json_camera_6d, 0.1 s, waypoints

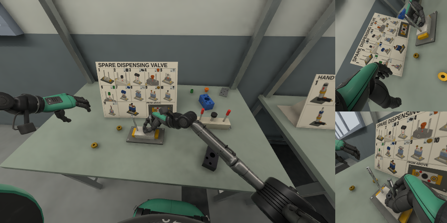R -106 83 539, -70 65 29, -33 -66 68, 5, tips 16 32 124, 16 60 125, 7 45 62, -10 43 56, -22 42 51. L -404 13 511, -15 44 89, -72 57 -40, 70, tips 15 -5 125, 21 -89 126, 4 -89 125, -12 -90 122, -28 -91 109. Base. Head 6 41. Camera 503, -1 -69 -72
{"right": {"position": [-0.106, 0.083, 0.539], "rotation": [-0.630, -0.378, -0.678, -0.335, -0.656, 0.676], "gripper": 0.005, "thumb": [0.016, 0.032, 0.124], "index": [0.016, 0.060, 0.125], "middle": [0.007, 0.045, 0.062], "ring": [-0.010, 0.043, 0.056], "little": [-0.022, 0.042, 0.051]}, "left": {"position": [-0.404, 0.013, 0.511], "rotation": [0.682, 0.694, -0.233, -0.717, 0.570, -0.401], "gripper": 0.070, "thumb": [0.015, -0.005, 0.125], "index": [0.021, -0.089, 0.126], "middle": [0.004, -0.089, 0.125], "ring": [-0.012, -0.090, 0.122], "little": [-0.028, -0.091, 0.109]}, "base": [0.000, 0.000, 0.000], "head": [0.102, 0.711]}

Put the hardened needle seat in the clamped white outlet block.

{"right": {"position": [-0.106, 0.079, 0.538], "rotation": [-0.626, -0.390, -0.675, -0.331, -0.651, 0.683], "gripper": 0.000, "thumb": [0.017, 0.050, 0.118], "index": [0.018, 0.044, 0.119], "middle": [0.007, 0.045, 0.062], "ring": [-0.010, 0.043, 0.056], "little": [-0.021, 0.041, 0.052]}, "left": {"position": [-0.404, 0.013, 0.512], "rotation": [0.682, 0.694, -0.233, -0.717, 0.570, -0.401], "gripper": 0.069, "thumb": [0.015, -0.004, 0.125], "index": [0.021, -0.089, 0.126], "middle": [0.004, -0.088, 0.125], "ring": [-0.012, -0.090, 0.122], "little": [-0.028, -0.092, 0.109]}, "base": [0.000, 0.000, 0.000], "head": [0.099, 0.700]}
